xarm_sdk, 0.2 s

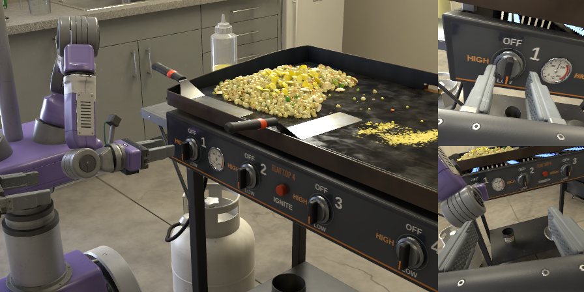R 497 -150 904, 19 98 -7, 98 -19 2, 94. L 421 208 869, 1 99 -10, 100 -1 0, 41. Camera 1628 -574 1454, -73 57 -38, 63 78 -3
right.set_servo_cartesian([497.1, -149.7, 904.5, 163.1, -85.8, 95.8])
right.set_gripper_position(850)
left.set_servo_cartesian([421.0, 207.5, 868.6, -179.0, -84.1, 88.4])
left.set_gripper_position(372)

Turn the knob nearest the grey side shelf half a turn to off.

right.set_servo_cartesian([497.0, -149.7, 904.1, 163.2, -85.8, 95.8])
left.set_servo_cartesian([419.9, 226.0, 851.6, -179.0, -84.1, 88.9])
left.set_gripper_position(327)
